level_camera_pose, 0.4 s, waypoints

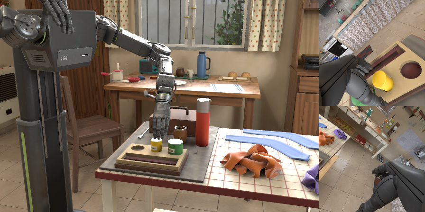R -268 22 834, 0 100 0, 88 0 -48, 81, tips 13 -10 103, 18 89 104, 3 90 105, -11 90 102, -24 88 86. L -4 415 1132, 0 100 0, 16 0 99, 75, tips 12 5 104, 18 -83 106, 3 -83 106, -10 -83 103, -23 -83 89. Base. Camera 1305, 0 26 96, 100 0 0
R433505458500600500588500452081t500500500i500500500m500500500r500500500l500500500 L499604533500600500516500599075t500500500i500500500m500500500r500500500l500500500 B500500500

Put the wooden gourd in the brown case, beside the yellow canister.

R433505459500600500588500452081 L522603569500600500516500599075
